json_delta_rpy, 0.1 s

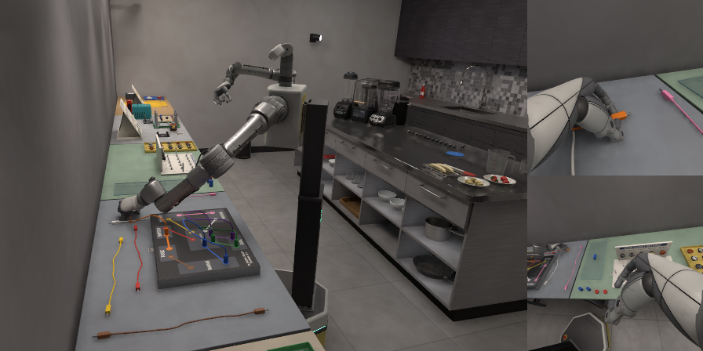R 466 -373 405, -42 54 -73, 91 29 -31, 14, tips 16 29 122, 18 72 124, 7 47 81, -11 44 71. L 665 434 3, 26 -53 -80, -89 -45 1, 0, tips 18 -39 121, 19 -63 123, 7 -47 73, -11 -44 64. Base. Camera -198 1939 759, 16 -93 -32, -98 -19 4

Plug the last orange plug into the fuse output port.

{"right": {"position": {"x": 0.6, "y": 0.5, "z": -0.1}}, "left": {"position": {"x": -2.0, "y": 3.1, "z": 13.8}, "rotation": {"roll": 0.5, "pitch": 0.4, "yaw": 0.5}, "ring": {"ring_x": 0.0, "ring_y": -0.2, "ring_z": -1.8}}}
